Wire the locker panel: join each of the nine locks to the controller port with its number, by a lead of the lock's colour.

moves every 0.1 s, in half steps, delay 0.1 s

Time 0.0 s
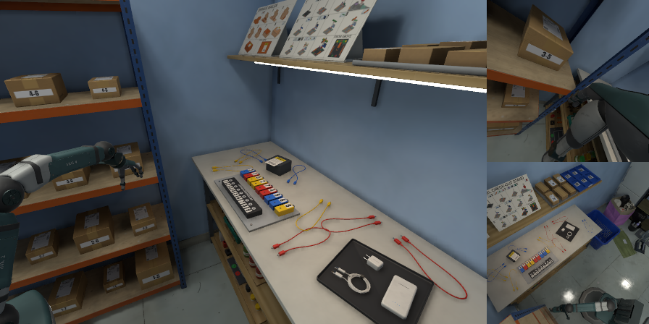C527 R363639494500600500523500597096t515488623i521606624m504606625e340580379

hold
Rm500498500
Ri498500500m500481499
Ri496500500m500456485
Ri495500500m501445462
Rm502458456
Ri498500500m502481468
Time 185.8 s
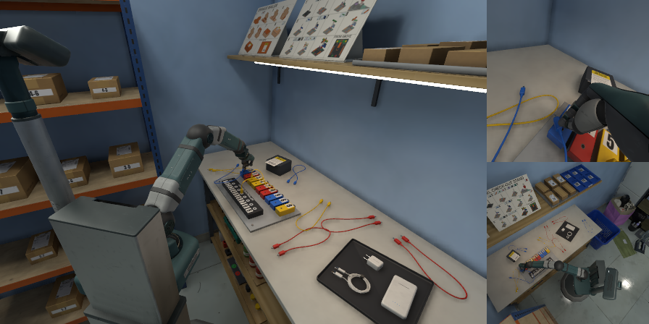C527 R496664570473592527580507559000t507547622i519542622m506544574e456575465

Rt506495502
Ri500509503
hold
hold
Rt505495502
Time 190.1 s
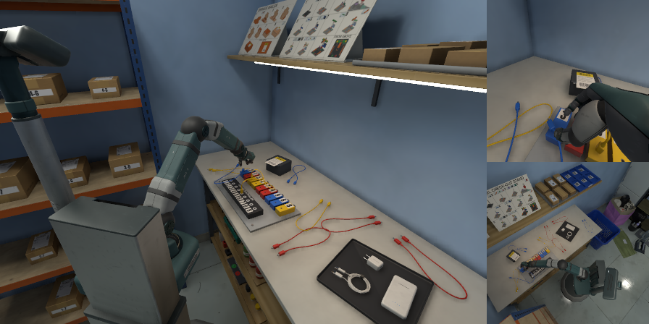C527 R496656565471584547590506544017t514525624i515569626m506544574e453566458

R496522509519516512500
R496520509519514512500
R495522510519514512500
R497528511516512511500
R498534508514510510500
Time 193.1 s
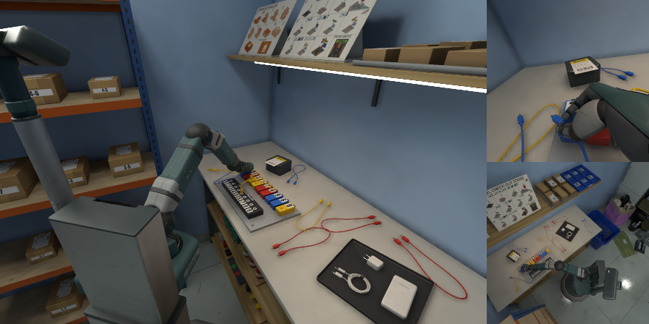C527 R494668570471564571595512528001t515534624i516556625m507544573e455574464

Rm500500497
Rm500500497
hold
Rm500500498
Rt501504499i501497499m500500499
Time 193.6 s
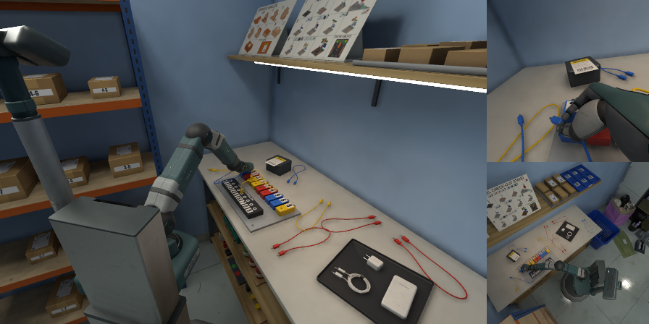C527 R494668570471564571595512528001t515534624i516556625m507544569e455574464

R500498500t501500500i499502500m500500502
Rt500496501i499507501m500500505
Ri499507500m500500505
Rt499496500i499506500m500499504
Rt500498500m500500502
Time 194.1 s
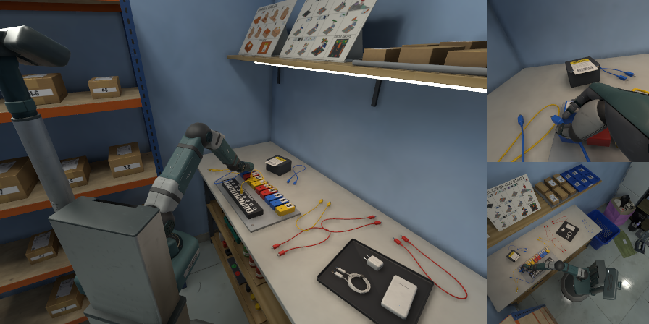C527 R494668570471564571595512528006t515532625i516561625m507544572e455573464

hold
hold
hold
hold
Rt500506500i500497501
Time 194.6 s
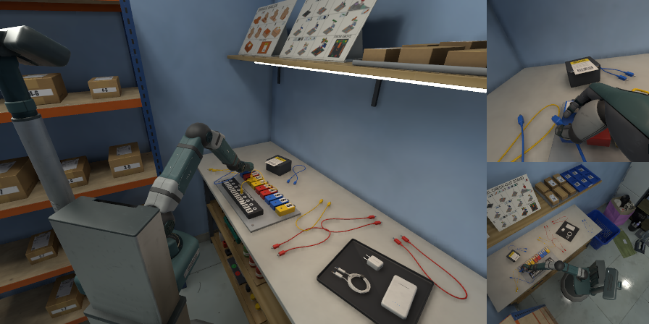C527 R494668570471564571595512528009t515529625i515564625m507544574e455573464

hold
Rt500506500i501495500
Rt500506500i501493500
Rt500505500i501493500
Rt500504499i500496499
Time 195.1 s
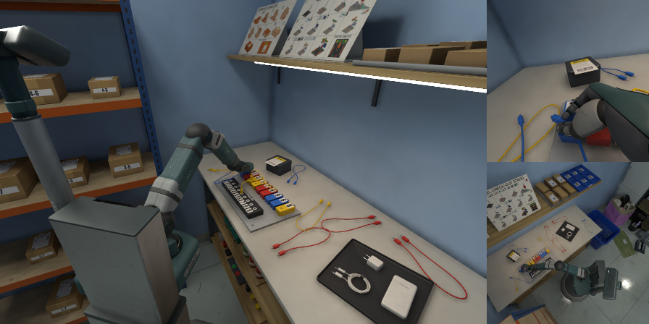C527 R494668570471564571595512528000t515536625i516559626m507544574e455573464

Rt500508497i501492497m500500498
Rt501514495i502487495m500500497
Rm500500497
Ri502487496m500500497
Rt501513496m500500497
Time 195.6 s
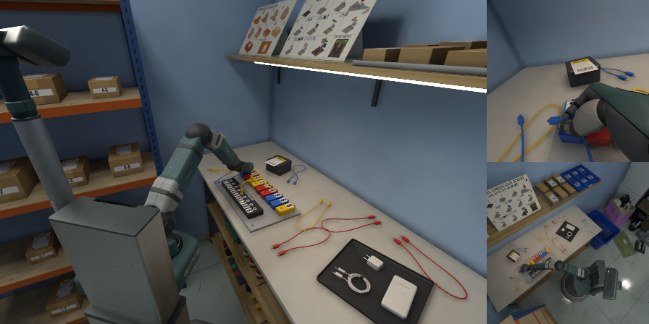C527 R494668570471564571595512528000t515539624i516555625m507544571e455573464

Rm500500497
Ri502487495m500500497
R500496500t501512496i502488495m500500497
R502488499
R507486496500502500500t501510496i502489496m500500497
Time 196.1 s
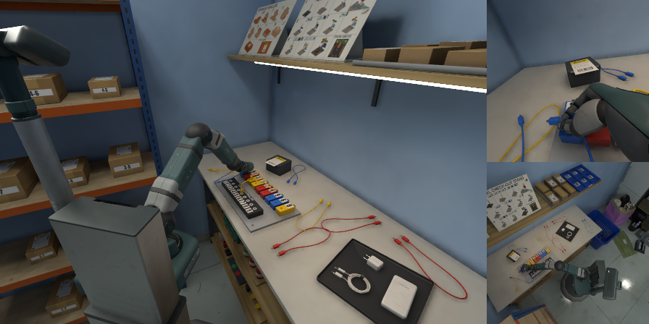C527 R494667570471564571595512528000t515540624i516555626m507544566e455573464

R518490491500504500500t501510497i502490497m500500497
R526494488500504500500
R529498486500506500500t501509497m500501498
R528500485500506500500
R526504486500504500500t501510497
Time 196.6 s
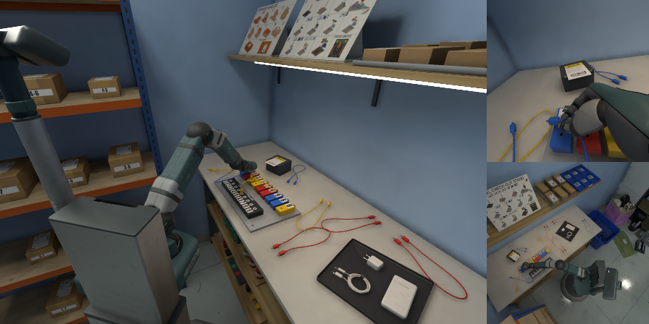C527 R500665568473564572596513525000t515539625i517555626m507545563e456572462

R520508490500504500500
R511514495
R504514500
hold
hold
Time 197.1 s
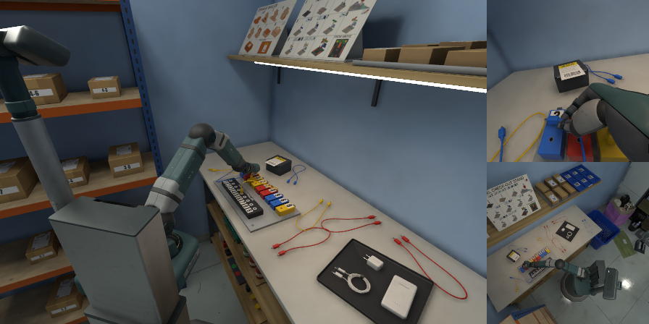C527 R504668566475564572597513522000t515539625i517555626m507545562e458573462

hold
Rm500500501
Rt500501498i500498498m500499504
Rt500491500i499508500m500497506
Rt500486500i499513500m499499509
Rt500486500i499514500
Rt500492500i499508500m500501505
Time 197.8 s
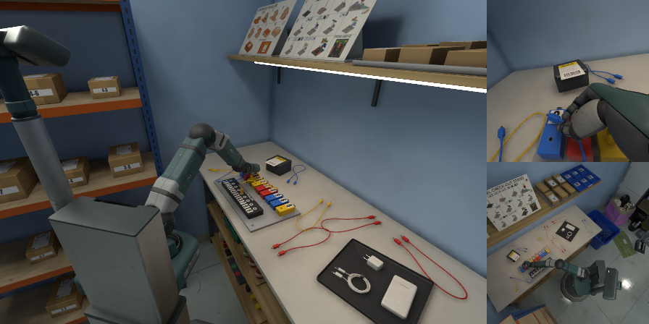C527 R504668566475564572597513522005t515533624i516561626m507543569e459573462

hold
Rm500500502
Ri500499500
hold
hold
